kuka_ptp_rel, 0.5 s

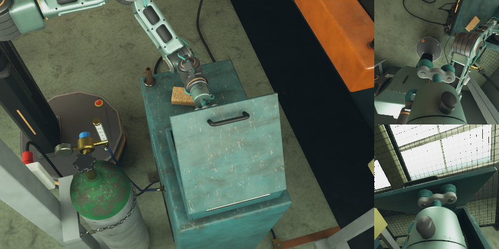R joints 91 -13 -46 82 55 -16 -100, 556 -612 281, 1 -99 16, -100 -1 0, 40. L joints 166 -11 58 78 54 -83 5, 382 -70 562, 0 0 -100, 0 -100 0, 40. Torso joints 780. Camera 362 -1089 1095, 14 49 -86, 97 -26 1

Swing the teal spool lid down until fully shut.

R: PTP_REL {A1 8.90, A2 -1.31, A3 14.49, A4 4.84, A5 -6.68, A6 -1.23, A7 0.22}
L: PTP_REL {A1 0.00, A2 0.13, A3 -0.09, A4 0.07, A5 -0.02, A6 0.00, A7 -0.10}
